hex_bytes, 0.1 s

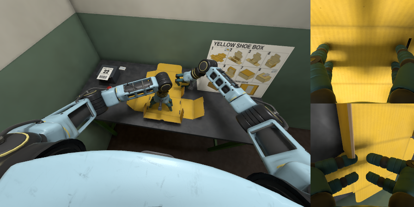R 164 545 468, -43 87 24, -89 -46 7, 12, tips 18 -14 109, 19 14 109, -19 14 109, -19 -14 109. L 36 574 316, 0 100 0, -99 0 17, 112, tips 18 66 131, 19 -66 131, -19 -66 131, -19 67 131. Base. Camera 588, 0 87 50, 100 0 0

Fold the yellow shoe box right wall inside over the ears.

84A83F79E7F07997AFE55800800800800800800800800800800800800800800800800800800165800800800800800800800800800800800800800800800
